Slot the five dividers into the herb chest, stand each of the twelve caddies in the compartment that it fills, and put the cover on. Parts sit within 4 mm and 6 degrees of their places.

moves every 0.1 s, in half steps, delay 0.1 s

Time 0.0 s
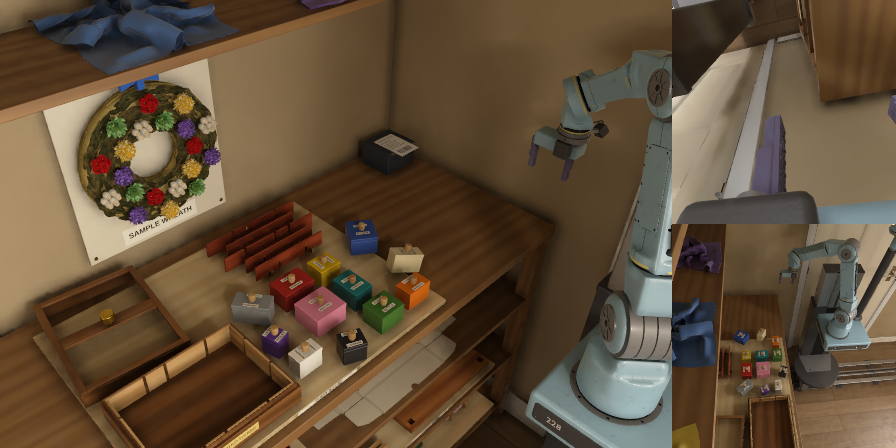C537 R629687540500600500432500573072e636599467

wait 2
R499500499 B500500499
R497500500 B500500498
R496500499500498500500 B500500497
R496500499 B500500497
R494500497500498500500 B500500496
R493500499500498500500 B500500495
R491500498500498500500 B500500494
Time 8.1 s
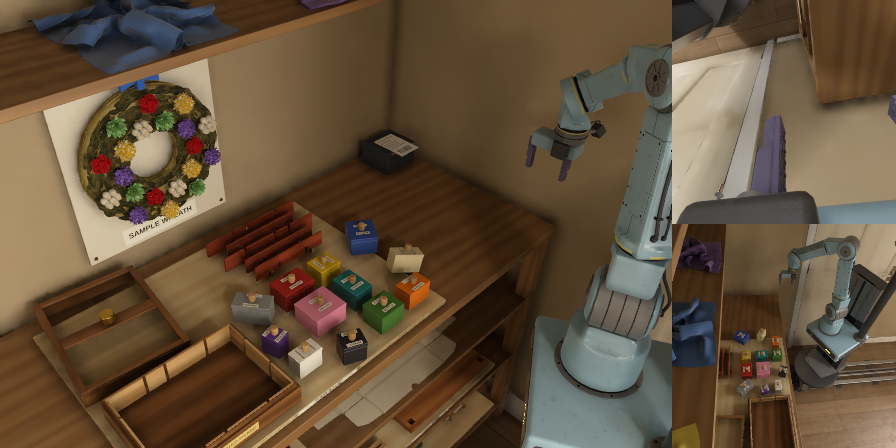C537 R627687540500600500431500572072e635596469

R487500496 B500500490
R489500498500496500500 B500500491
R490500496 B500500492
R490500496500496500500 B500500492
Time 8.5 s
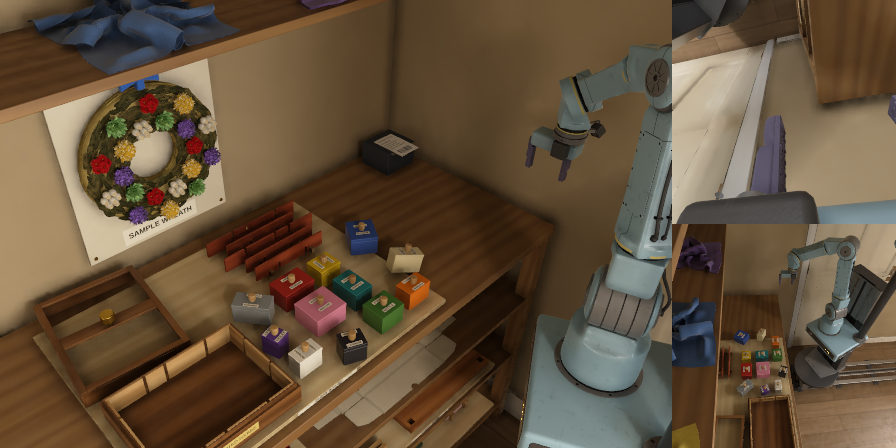C537 R627687540500600500431500572072e635596469

R491500498 B500500493
R493500499500498500500 B500500494
R493500499 B500500495
R493500499500498500500 B500500495
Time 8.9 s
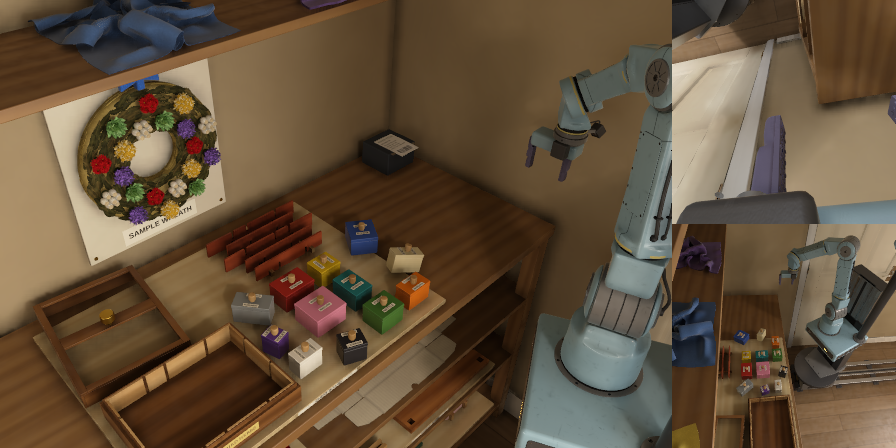C537 R627687540500600500431500572072e635596469

R496500499 B500500496
B500500497
R499500499
R497500500
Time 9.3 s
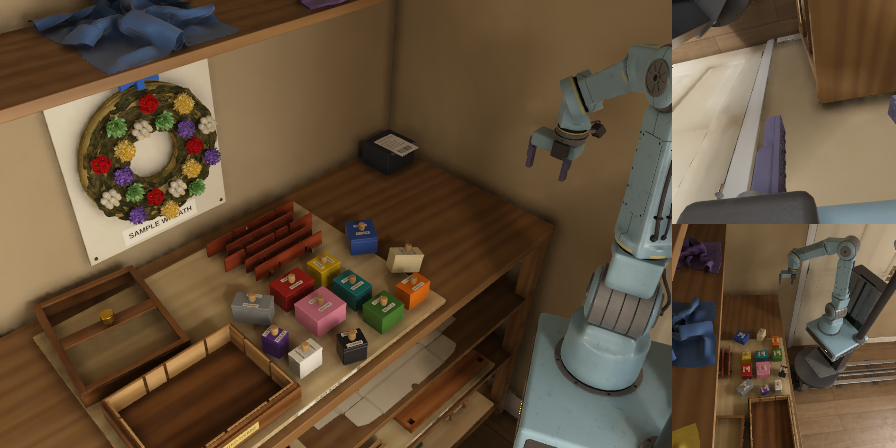C537 R627687540500600500431500572072e635596469

hold
hold
hold
R486502501500502500500
R466506502500504500500
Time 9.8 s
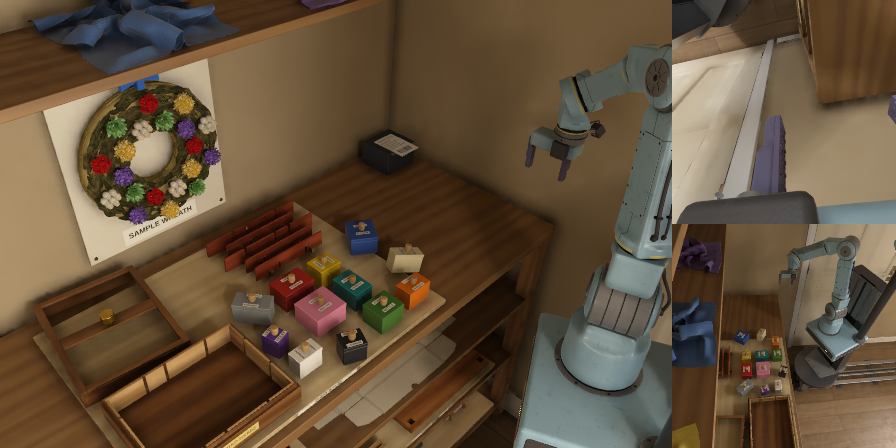C537 R627687540500600500431500572072e635596469

R441510503500506500500
R417514503500508500500
R394518504500512500500
R380520505500514500500
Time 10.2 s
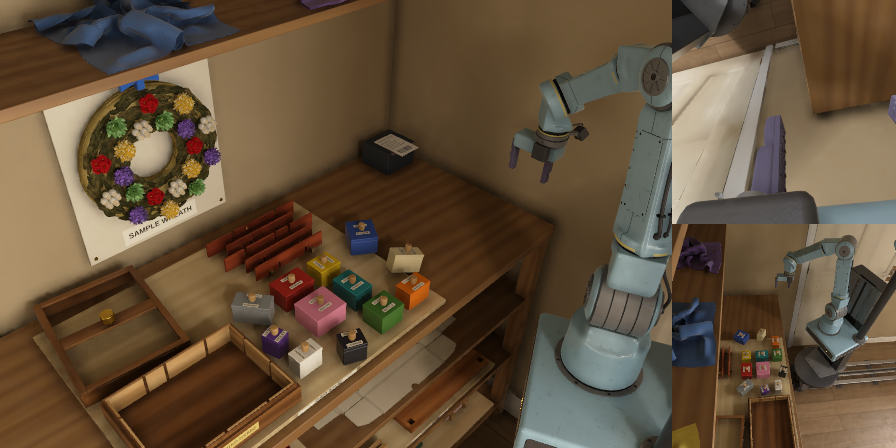C537 R615689540500600500434500575072e635596473

R379522507500514500500
R379522507501514501500
R376520507501514501500
R377520505500514500500
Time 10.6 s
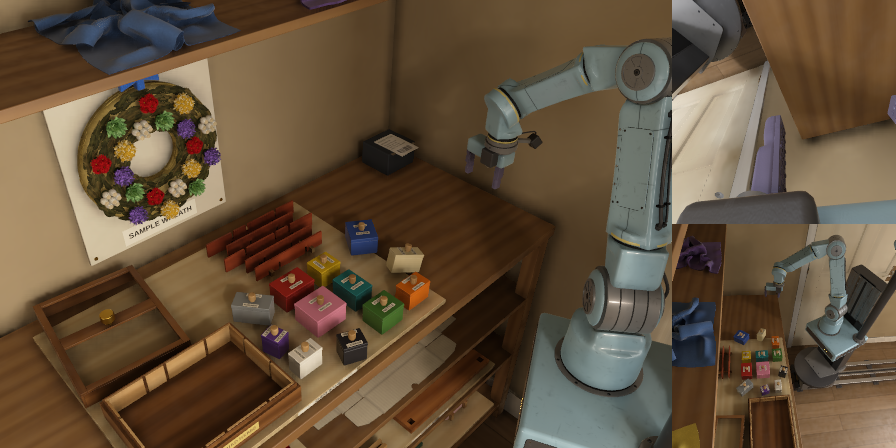C537 R585695542500600500443500582072e628601489

R376522507500516500500
R379522507501516501500
R377520505501514501500e434542556
R373520507500514500500
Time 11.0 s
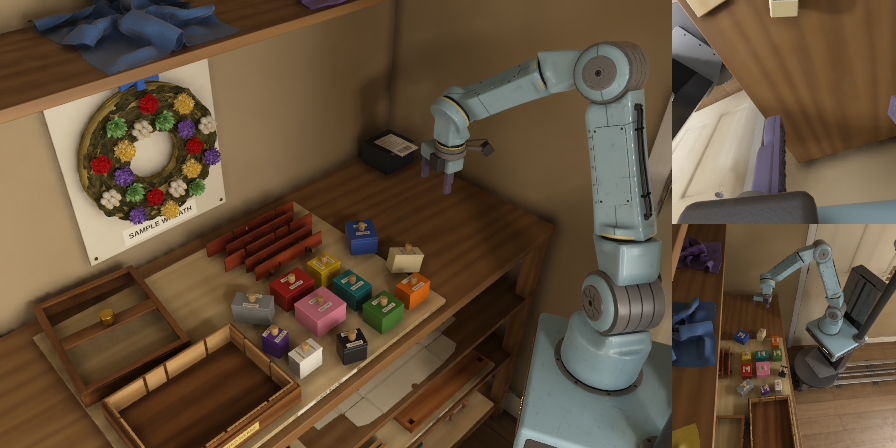C537 R558699543500600500453500588072e614610503

R376522510500514500500
R374522505501514501500
R377520505501514501500
R376520507499514501500
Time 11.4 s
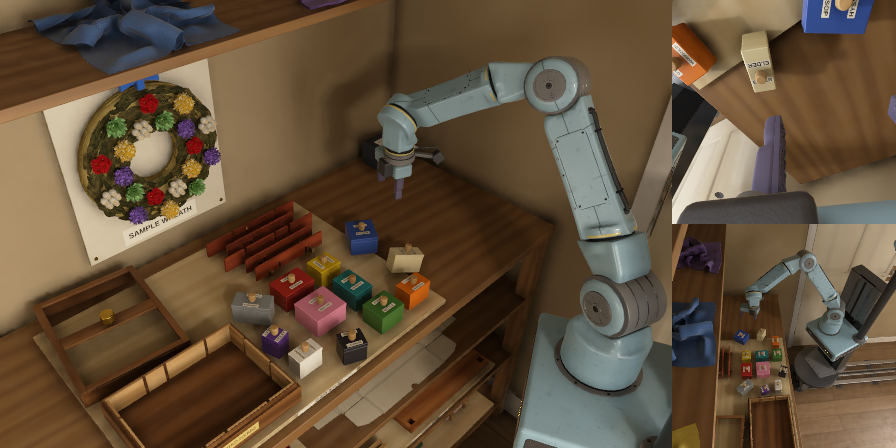C537 R531704545501600500463500593072e594622511

R377524508499514501500
R381526506501514501500
R387534506501512501500
R397542507501512501500
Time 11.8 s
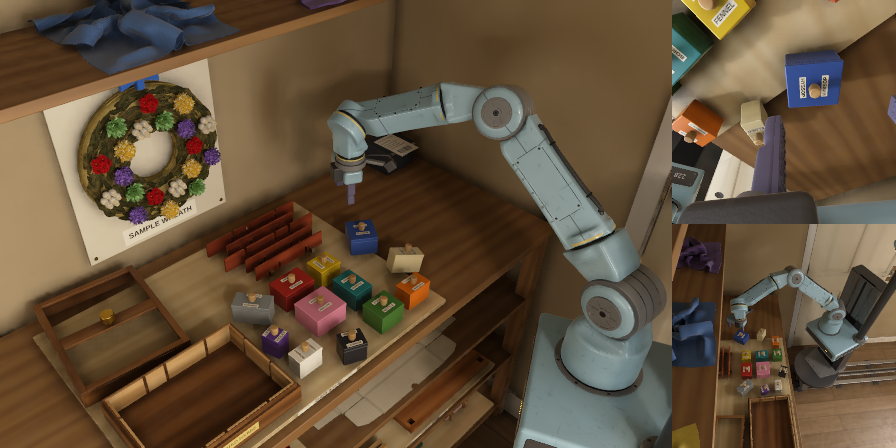C537 R504710546500600500473500596072e573639513

R408556506500512500500
R424566504500508500500
R451576504501506501500
R472578504
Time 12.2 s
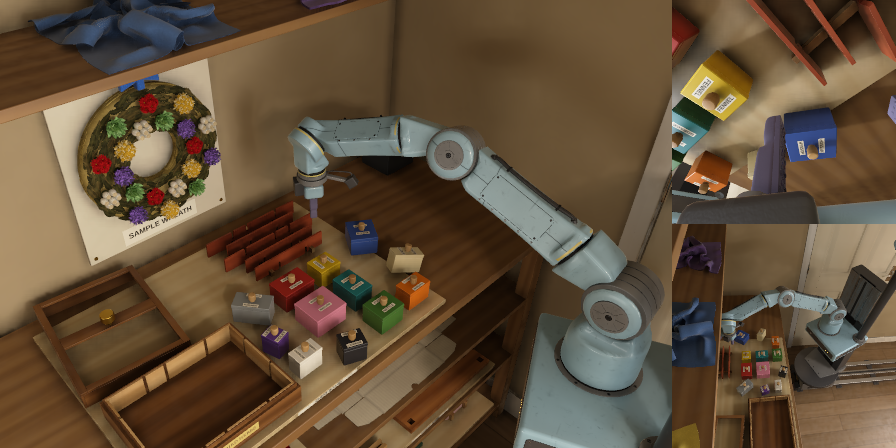C537 R487720547501600500480500598072e560656511

R489560503
R496542502
R500522500
hold
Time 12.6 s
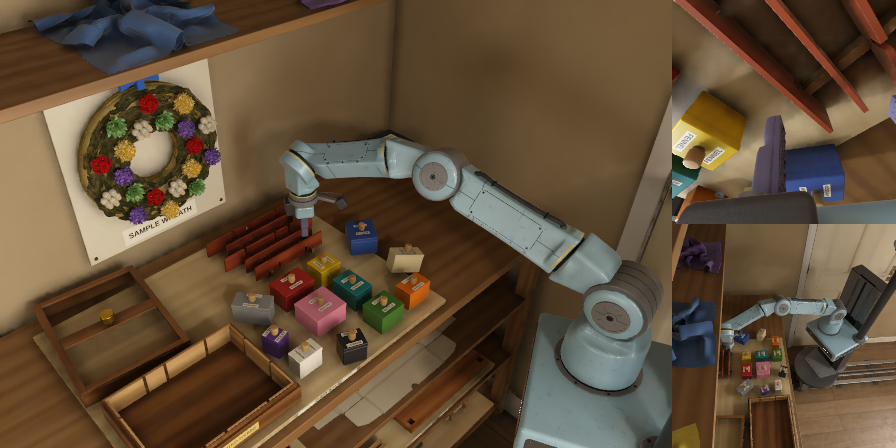C537 R483734547500600501481499598072e555667512

hold
hold
hold
R493502510497498503500
R485506519496494507500
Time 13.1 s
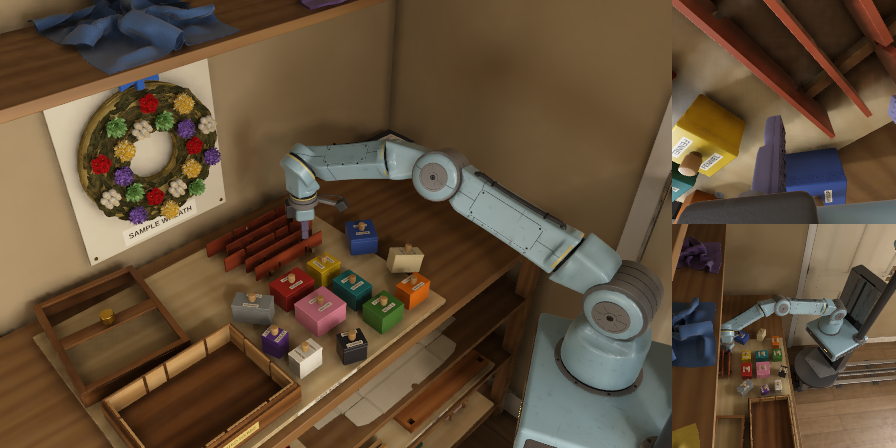C537 R484735547500600501481499598072e555666512

R479512529496490510500
R476516532498490511500
R483522522499494507500
R493526507
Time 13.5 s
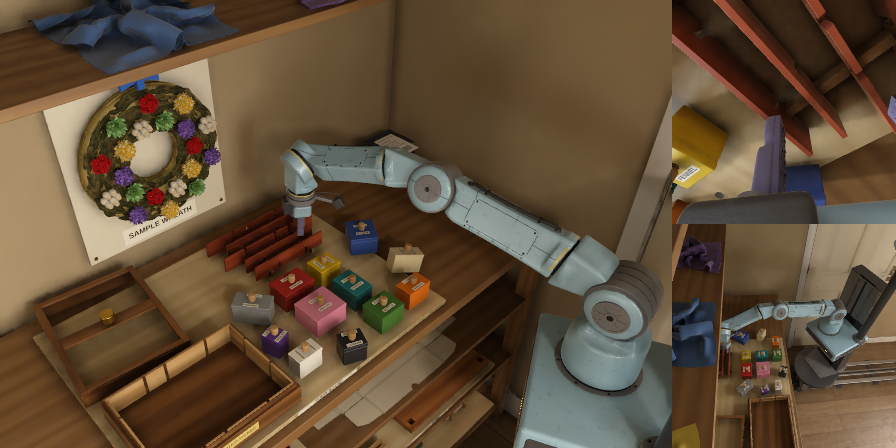C537 R479738554493600498475500597072e552679513

R499530501
R500534500
R500532500
R500524500
